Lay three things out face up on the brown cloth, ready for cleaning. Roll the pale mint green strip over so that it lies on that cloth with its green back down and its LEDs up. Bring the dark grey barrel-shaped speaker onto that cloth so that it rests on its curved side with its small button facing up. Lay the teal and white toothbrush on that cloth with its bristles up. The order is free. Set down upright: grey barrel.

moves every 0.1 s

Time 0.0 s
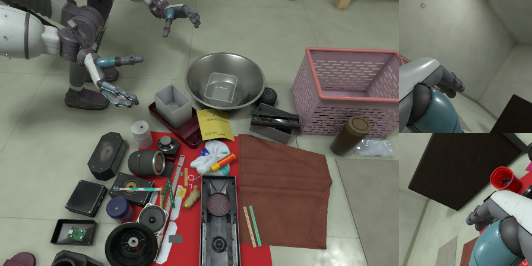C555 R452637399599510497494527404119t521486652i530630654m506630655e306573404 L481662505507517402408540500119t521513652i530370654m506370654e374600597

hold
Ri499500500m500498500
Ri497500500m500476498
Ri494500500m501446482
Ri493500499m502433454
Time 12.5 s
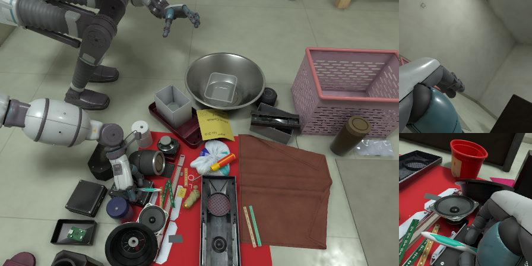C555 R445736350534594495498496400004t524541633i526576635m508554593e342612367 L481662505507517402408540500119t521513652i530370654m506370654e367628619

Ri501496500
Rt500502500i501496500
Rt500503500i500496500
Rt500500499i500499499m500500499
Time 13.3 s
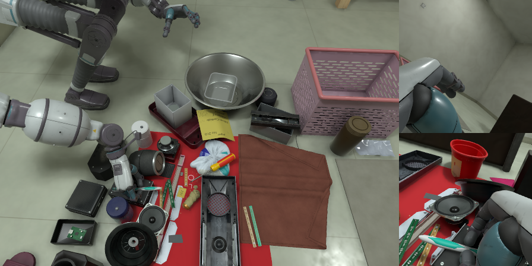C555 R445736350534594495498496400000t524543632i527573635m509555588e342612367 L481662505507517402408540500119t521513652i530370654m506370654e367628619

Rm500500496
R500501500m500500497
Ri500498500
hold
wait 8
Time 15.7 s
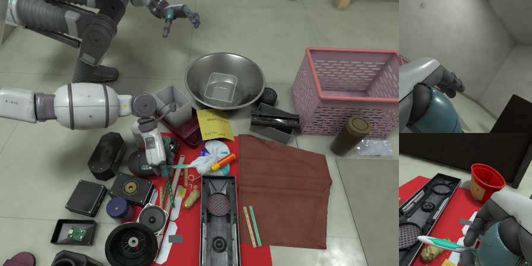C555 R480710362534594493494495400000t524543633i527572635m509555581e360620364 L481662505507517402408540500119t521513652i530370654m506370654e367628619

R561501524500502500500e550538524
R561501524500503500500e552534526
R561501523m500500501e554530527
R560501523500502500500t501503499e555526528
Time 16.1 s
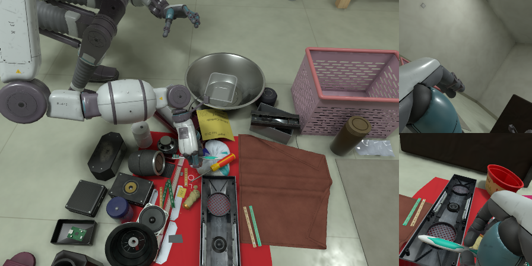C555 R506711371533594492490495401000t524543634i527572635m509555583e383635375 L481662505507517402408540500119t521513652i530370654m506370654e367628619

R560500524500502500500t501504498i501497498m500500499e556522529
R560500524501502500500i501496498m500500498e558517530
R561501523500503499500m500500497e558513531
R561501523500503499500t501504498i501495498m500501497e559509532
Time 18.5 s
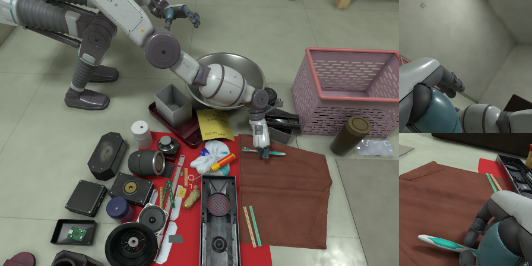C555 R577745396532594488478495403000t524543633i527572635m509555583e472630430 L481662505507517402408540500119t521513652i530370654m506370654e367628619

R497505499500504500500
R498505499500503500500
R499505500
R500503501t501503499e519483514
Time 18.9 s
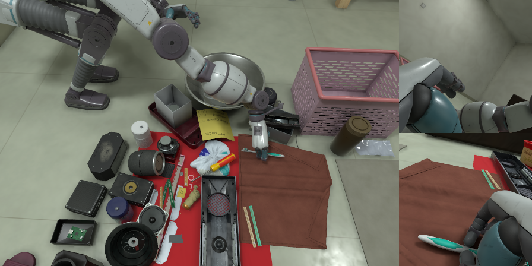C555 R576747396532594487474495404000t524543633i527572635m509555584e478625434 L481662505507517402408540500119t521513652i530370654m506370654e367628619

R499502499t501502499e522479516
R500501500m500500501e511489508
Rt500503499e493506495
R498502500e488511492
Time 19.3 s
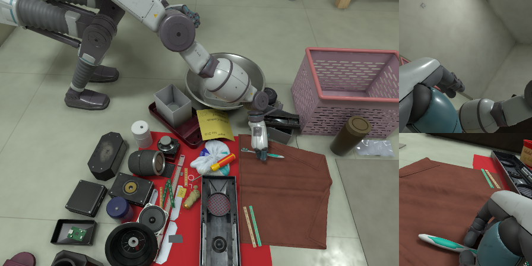C555 R576748396532594487474495404000t525543633i527572635m509555585e482622437 L481662505507517402408540500119t521513652i530370654m506370654e367628619

Re494505496 L500500500
Rt500502499e498501499
R500500500e499500500
Re500500500
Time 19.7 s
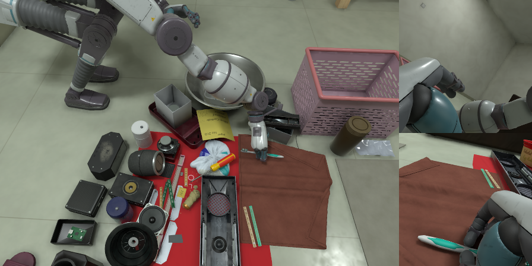C555 R576748396532594487474495404000t524543633i527572635m509555585e481623436 L481662505507517402408540500119t521513652i530370654m506370654e367628619

Re500499500
Re500499500
Re499500500
Re499500500
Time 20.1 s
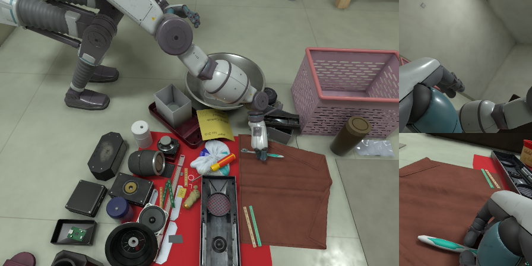C555 R576748396532594487474495404000t524543633i527572635m509555585e481623436 L481662505507517402408540500119t521513652i530370654m506370654e367628619

R500500500
Rt500501499i500499499m500500501
Rt500498500i499503500m500500505
Rt500495500i499506500m500500507
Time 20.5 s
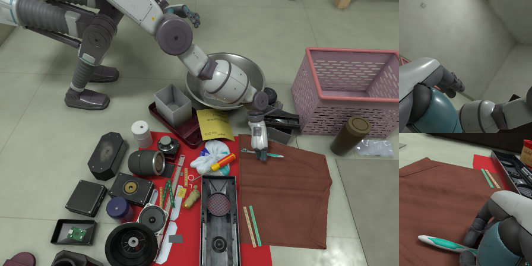C555 R576748396532594487474495404001t524542633i527573635m509554586e481623436 L481662505507517402408540500119t521513652i530370654m506370654e367628619

Rt500495501i499507500m500500503
Rt500496500m500500503
Ri500502500m500500502
hold
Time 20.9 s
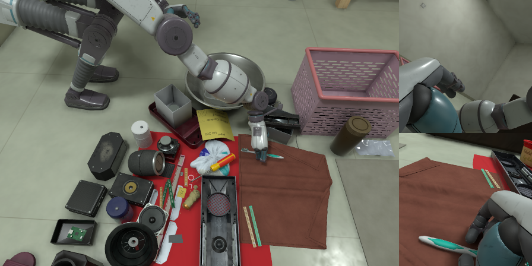C555 R576748396532594487474495404009t524537633i526580635m509554592e481623436 L481662505507517402408540500119t521513652i530370654m506370654e367628619

hold
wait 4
R501497500
R500492500
R499486499
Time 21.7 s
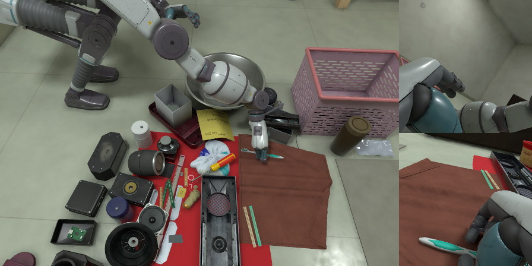C555 R576746396532594486474495404010t524537633i526580635m509554592e476627432 L481662505507517402408540500119t521513652i530370654m506370654e367628619

R498483499
R497480500
R495477500
R495479499
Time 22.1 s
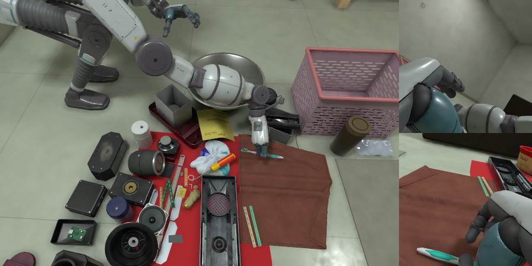C555 R574738396532594486474495404010t524537633i526580635m509554592e463636424 L481662505507517402408540500119t521513652i530370654m506370654e367628619

R496483500
R498491500
hold
R500500500
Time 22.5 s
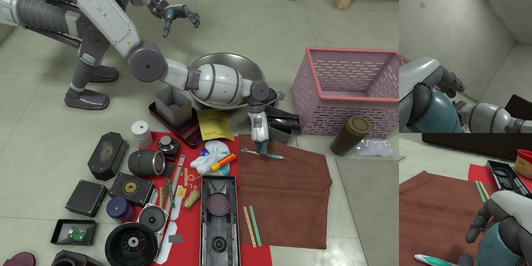C555 R573733396532594487474495404010t524537633i526580635m509554592e459638421 L481662505507517402408540500119t521513652i530370654m506370654e367628619

hold
hold
R498492500t500496500i499504500
R495482499t500493500i499507500
R491469497t500490500i499510500
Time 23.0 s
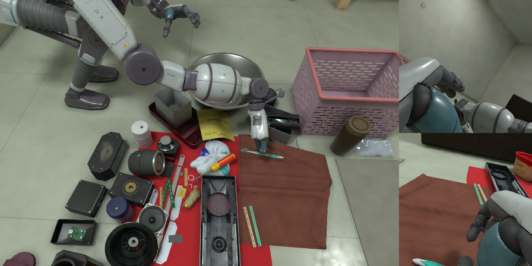C555 R572727396532594487474495404017t524532633i525584635m509554592e456639419 L481662505507517402408540500119t521513652i530370654m506370654e367628619

R488460496t500489503i498511502e475508477
R480456495t497489508i498511507e469508473
R471457494t496489513i497511512e464508472
R458466493t498491514i498510516
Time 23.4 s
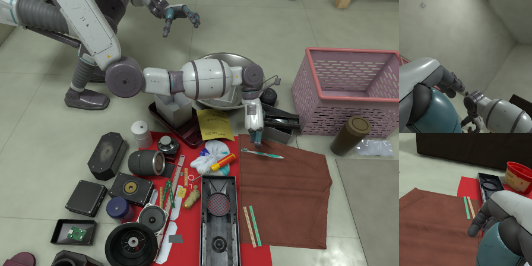C555 R561709394532594487474495403038t521518644i522600646m509554592e442643408 L481662505507517402408540500119t521513652i530370654m506370654e367628619

R448478491500499501500t500490512i499505511
R441489491t503490507i500508506e443507473
R438495491499499501500t503488503i500510501e442504474
R436497491499499501500t502489501i500513501e442501476
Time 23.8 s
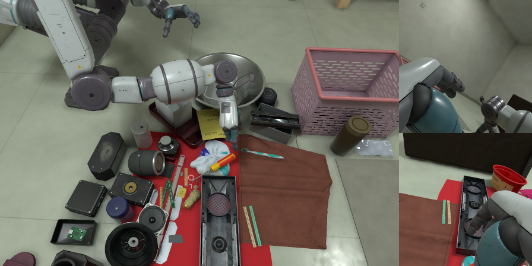C555 R536704390532594487476495403057t523505653i522611654m509554592e418646397 L481662505507517402408540500119t521513652i530370654m506370654e367628619

R436498491t501488500i500511500e442497477
R436498491499499501500t498489500i500511500e442493477
R436498491t498488499i500510499e443490478
R436499491500499502500t498491498i500508498e443486479
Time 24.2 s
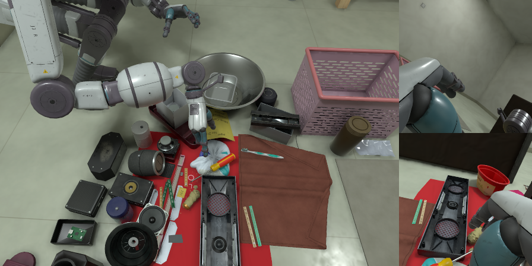C555 R508702387531594487478494403080t522490653i521626654m509554592e392643387 L481662505507517402408540500119t521513652i530370654m506370654e367629619

R436499491e444482480
R436498491499499501500e444479481
R436498492i500504499e445476482
R436498491t500499500e447472483
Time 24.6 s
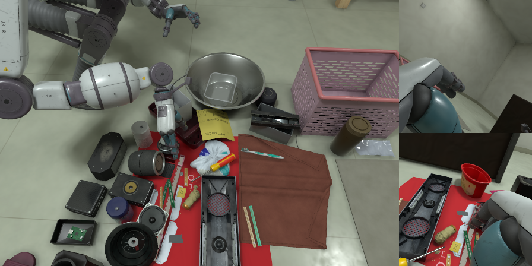C555 R480701384531594487479493402084t522487652i522627654m509554592e367634379 L481662505507517402408540500119t521513652i530370654m506370654e367629619

R437498491499499501500e448468484
R439497491e451465485
R441498492499499502500e455464486
R449498494e464468489
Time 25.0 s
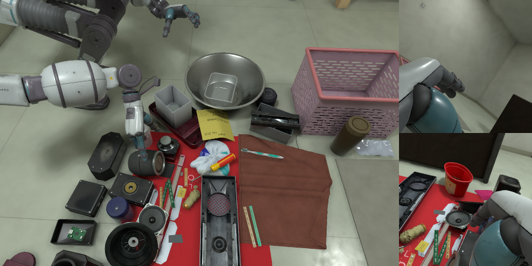C555 R454700380530595487481492402085t522486652i522629653m509554592e345619372 L481662505507517402408540500119t521513652i530370654m506370654e367628619

R459499495e471472491
R476499496
R491500498
hold
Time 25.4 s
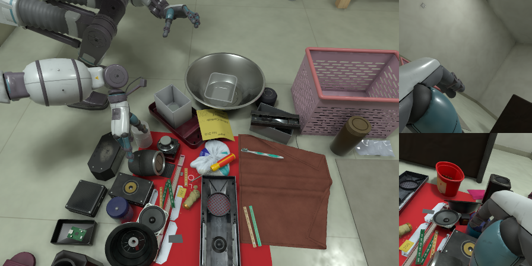C555 R445699379529595486481492402085t522486652i522629653m509554592e337611370 L481662505507517402408540500119t521513652i530370654m506370654e367628619

hold
hold
Rt500497499i501504498m500501503
Rt499488495i503513494m498509520
Rt500478487i506524485m497545544
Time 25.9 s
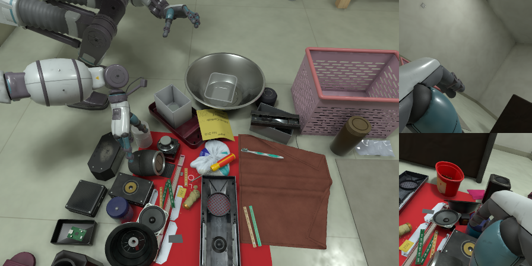C555 R445699379529595486481492402092t521483651i523633651m508556598e337611370 L481662505507517402408540500119t521513652i530370654m506370654e367628619

Rt499475483i507523483m498589539
Rt502481484i505518485m499594516
Rt500490489i503510490
Rt497496495
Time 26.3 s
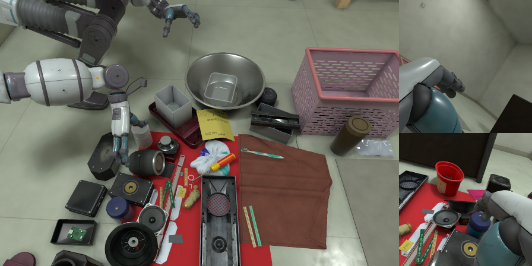C555 R445699379529595486481492402119t522457632i529658633m506653635e337611370 L481662505507517402408540500119t521513652i530370654m506370654e367628619

Rt499498498m500507497
Rt500501500i500498501m500501500
R500506500t502505503i500494505m500496504
R501514500t501508508i500491509m500492508
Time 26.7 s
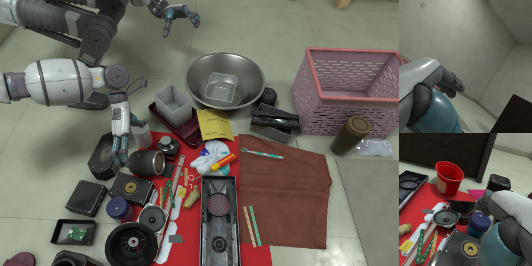C555 R445700379529595486481492402119t521457631i530657632m506658633e337612370 L481662505507517402408540500119t521513652i530370654m506370654e367628619

R502518500t500511510i500490510m500490510
R503519501t500512509i500489509m500489509e505508504
R503519500t500511507i500489508m500489508
R502519500i500489508m500489508
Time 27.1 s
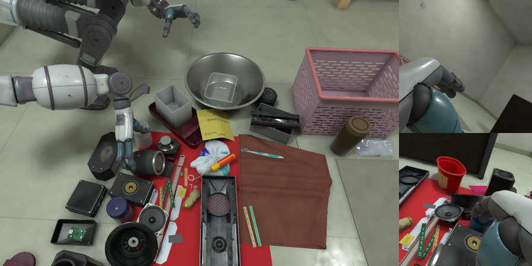C555 R446708379529595486480492402119t521471642i530644644m506645645e339616373 L481662505507517402408540500119t521513652i530370654m506370654e367628619

R501519501t500504503i500496504m500496504
R502519500t500502501i500495503m500496503
R502520500t500502501e506508504
R502521500t500504502m500497501
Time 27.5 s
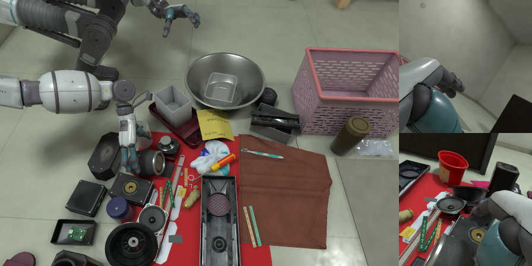C555 R447717379529595486480492402119t522476646i530637649m506639650e341620376 L481662505507517402408540500119t521513652i530370654m506370654e367628619

R502522500t500499499i500497501m500497501
R501523500t500495496i501500500m500499500
R499522500t500501501i500501500e505508506
R500520500t500503501i500499500e506506503
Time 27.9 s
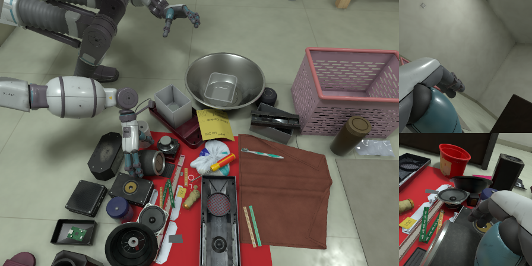C555 R447727379529595486480492402119t522474645i530637650m506637650e344624379 L481662505507517402408540500119t521513652i530370654m506370654e367628619

R500513500t500508503i500497501m500499500e504504502
Rt500507502i500495501m500498500e501501501
Ri500497501m500498501
Rt500496499i500504499m500502500
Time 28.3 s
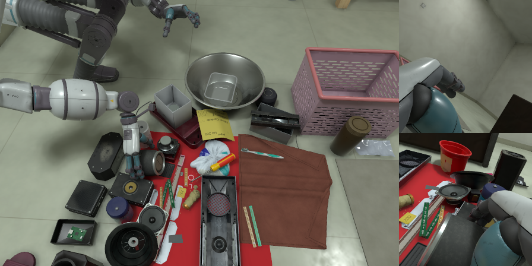C555 R447730379529595486481492402119t521483648i530632651m506635650e345625380 L481662505507517402408540500119t521513652i530370654m506370654e367628619

Rt500496499
Rt500495499i500504499m500501500
Rt500502502i500497502m500496503
Ri500494504m500495503
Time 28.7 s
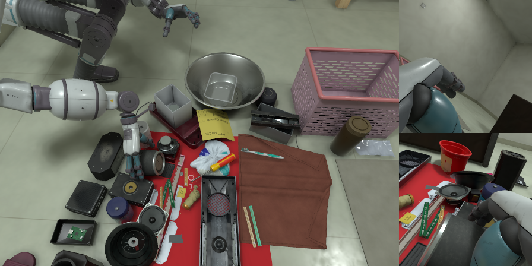C555 R447730379529595486481492402119t521479648i530637650m506636651e345625380 L481662505507517402408540500119t521513652i530370654m506370654e367628619

Rt500505503i500493504m500495503
Rt500504503i500493503m500494502
Rt500504502i500494502m500495501
Rt500505502i500495501m500495500
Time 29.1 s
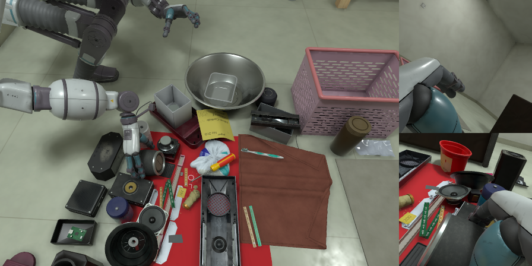C555 R447730379529595486481492402119t521484651i530627654m506629654e345625380 L481662505507517402408540500119t521513652i530370654m506370654e367628619

Rt500505502i500499500m500495500
Ri500503499m500495500
Rt500503501i500504499m500494500
Rt500504501m500495500
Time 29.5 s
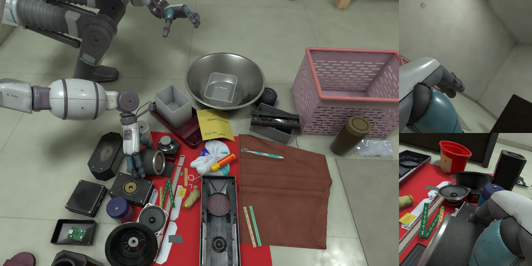C555 R447730379529595486481492402115t521489653i530626655m506623654e345625380 L481662505507517402408540500119t521513652i530370654m506370654e367628619

Rt500506500m500499500
Rt500505500
Rt500504500
Rt500505500
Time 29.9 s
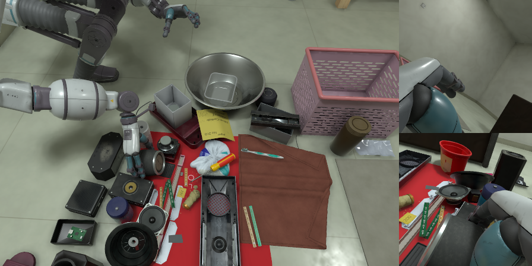C555 R447730379529595486481492402110t522495653i530628654m506623654e345625380 L481662505507517402408540500119t521513652i530370654m506370654e367628619

Rt500505500
Rt500503501i500498501m500498501
Rt500512502i500492503m500493501
Rt500521502i499486503m500490500
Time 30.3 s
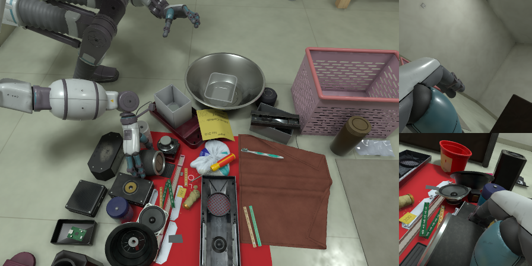C555 R447730379529595486481492402106t522498654i530625655m506623655e345625380 L481662505507517402408540500119t521513652i530370654m506370654e367628619

Rt500525501i499485503m500489500
Rt501525501
Rt501526501
Rt501527501i500489502m500492500
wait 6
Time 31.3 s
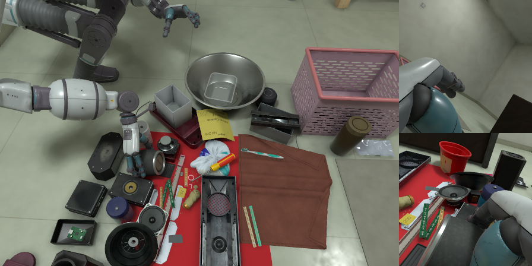C555 R447730379529595486480491402104t521497653i530623656m506620655e345625380 L481662505507517402408540500119t521513652i530370654m506370654e367628619

R500490501
R500477501
R501464499e493486487
R500456500e493483484
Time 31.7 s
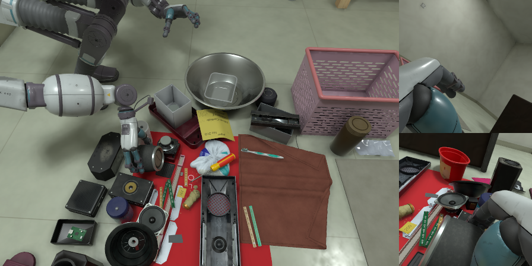C555 R447719379529595486481492402104t520496653i530622656m506620655e342621377 L481662505507517402408540500119t521513652i530370654m506370654e367628619

R502453500e494483484
R506454499500499500500t503529502i499491502m500493500e498485485
R519459498e508494488
R534465498500498500500e521505492
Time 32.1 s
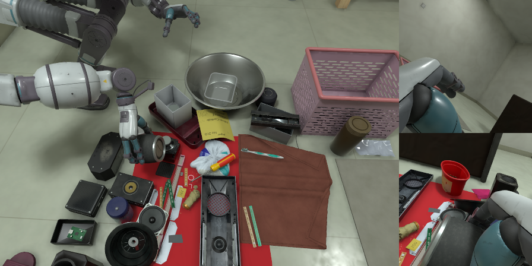C555 R453700379529595487482492402104t521497654i530622656m506620655e342616371 L481662505507517402408540500119t521513652i530370654m506370654e367629619

R549479497500498500500e535517496
R558492497500497500500e544524499
R562499496500497500500e548525502
R562500496500497500500e548523504
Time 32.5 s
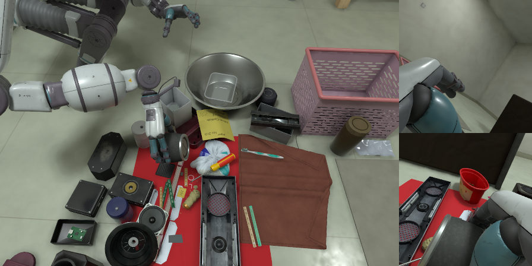C555 R478698377529595488486492401104t521497654i529622656m506621655e359625370 L481662505507517402408540500119t521513652i530370654m506370654e367629619

R561499497500497499500e548520505
R561500497500497499500e548518506
R562500497500497500500e549516508
R562500497501497500500e550514509
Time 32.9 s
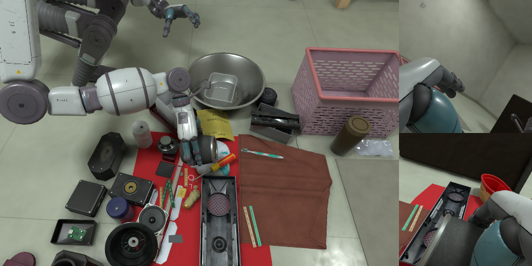C555 R505698375529595489490491401104t521497654i529622656m506621655e381633373 L481662505507517402408540500119t521513652i530370654m506370654e367628619

R561500497501497499500e549511509
R561500496500497499500e549509510
R562499497500497499500e550507511
R561500498500497499500e551504513
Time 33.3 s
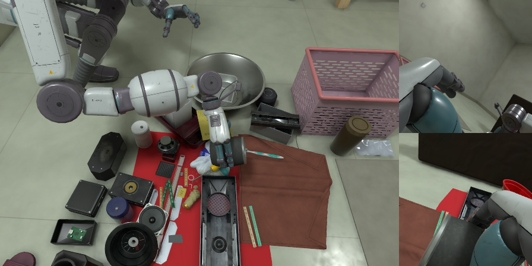C555 R532699373530595491494492400104t521497654i529622656m506621655e404638377 L481662505507517402408540500119t521513652i530370654m506370654e367629619

R561500497500496499500e551501513
R561500497500496499500e551499515
R560502496500497499500e551497516
R557505497500497499500e550495518
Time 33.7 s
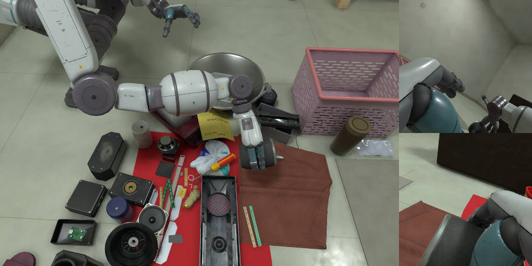C555 R559701372530595492499492400104t521497654i529622656m506621655e427637384 L481662505507517402408540500119t521513652i530370654m506370654e367628619

R550512498e545495519
R541520499500498499500e539495520
R527529499t501527501e528497519
R515533499e520499517
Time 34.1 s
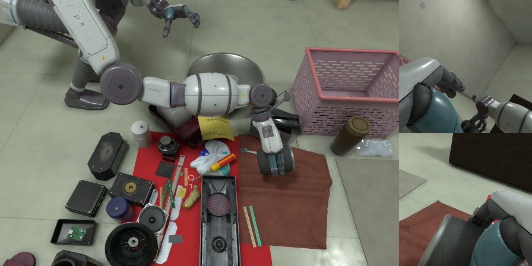C555 R575711371530595493501492400104t522497654i529622656m506621655e445635392 L481662505507517402408540500119t521513652i530370654m506370654e367628619

R507536501e514501516
R504534501
R500530500
R500524501
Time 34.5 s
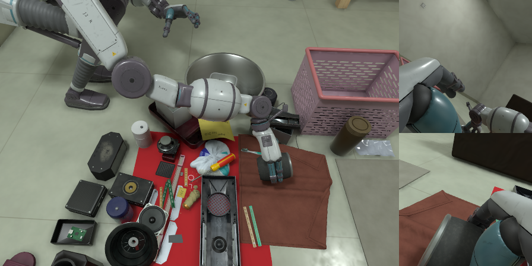C555 R577725371531595493501492400104t521497654i529622656m506621655e451635399 L481662505507517402408540500119t521513652i530370654m506370654e367628619

R499513500
R499504501
hold
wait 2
R499501500
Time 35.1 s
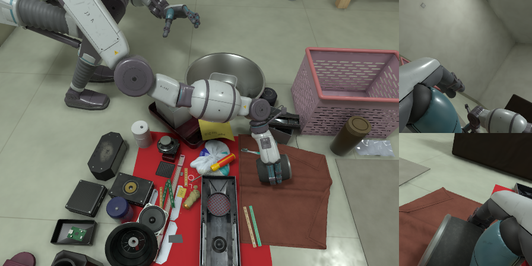C555 R577727371531595493501492400104t521497654i529622656m506621655e453635401 L481662505507517402408540500119t521513652i530370654m506370654e367628619

R500503500
R500504500
R500503500
R500503500
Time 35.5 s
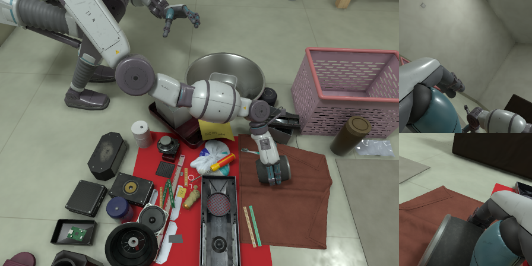C555 R576729371531595493501492400104t521497654i529622656m506621655e453635402 L481662505507517402408540500119t521513652i530370654m506370654e367628619

R500503500
R500503500
R500499500
Rt500527501i500491502
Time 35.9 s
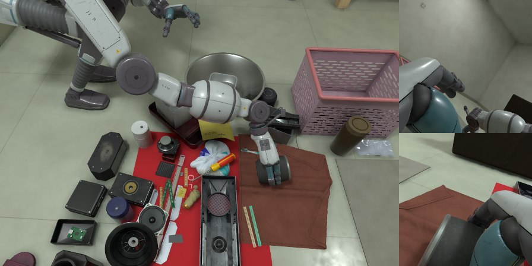C555 R576730371531595493501492400104t521497654i529622656m506621655e454635402 L481662505507517402408540500119t521513652i530370654m506370654e367628619

hold
hold
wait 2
R500500500t501518501i500494501m501495500
Rt500504500i500499500m500499500
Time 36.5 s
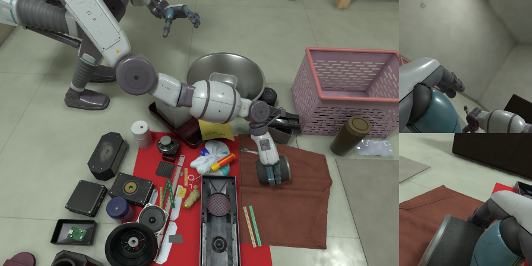C555 R577730371531595493501492400105t520496653i530622656m506621655e454635402 L481662505507517402408540500119t521513652i530370654m506370654e367628619

Rt500499500i500501500m500501500
hold
Rt500501501m500502500
Rt500500501i500502499
Rt501498500i500508497m500504500
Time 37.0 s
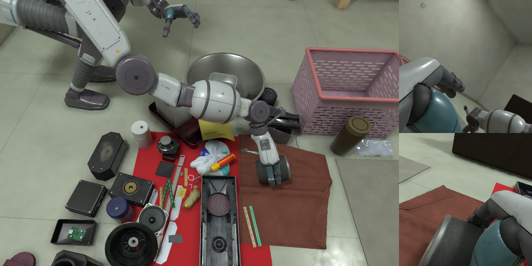C555 R577730371531595493501492400108t520494654i529623656m506622655e454635402 L481662505507517402408540500119t521513652i530370654m506370654e367628619

Rt501491498i500512494m500509499
Rt502486495i500518491m500512497
Rt501486494i500516491m500512496
Rt500492496i500509495
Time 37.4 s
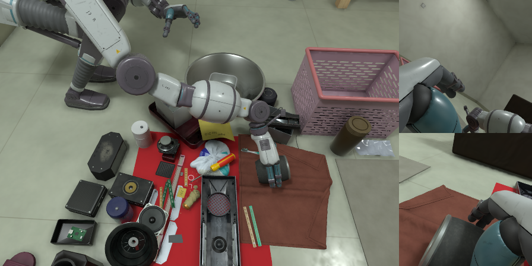C555 R577730371531595493501492400119t522482650i529639648m506634652e454635402 L481662505507517402408540500119t521513652i530370654m506370654e367628619

Ri500502499
Rt500499499i500498501m500501499
Ri500498502
Ri500498502
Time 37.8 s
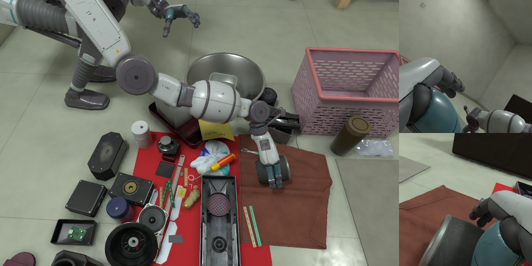C555 R577730371531595493501492400119t521478647i529640647m506638650e454635402 L481662505507517402408540500119t521513652i530370654m506370654e367628619

Ri500497502
hold
hold
R500497500
